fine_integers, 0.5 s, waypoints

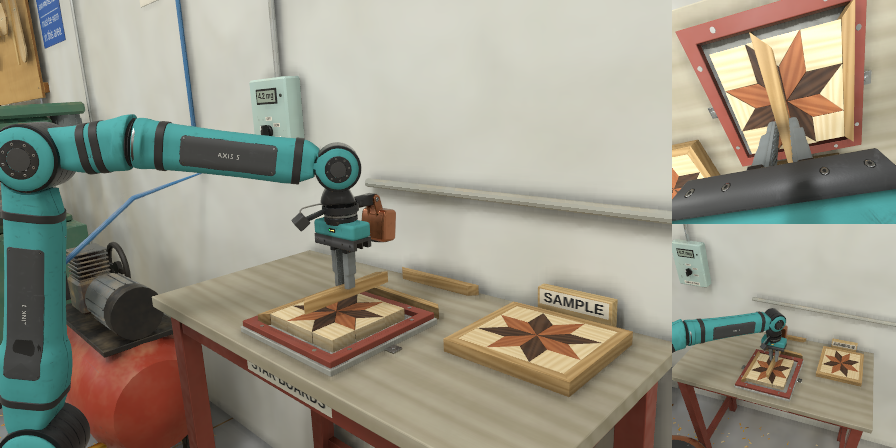R 679 -167 945, 0 1 -100, -42 91 1, 16. Camera 397 -1138 1291, 26 94 -22, 96 -29 -7
67901,-16713,94504,6782,-30671,-145,1649

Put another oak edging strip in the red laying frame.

70219,-26358,92946,6790,-30668,-22,48
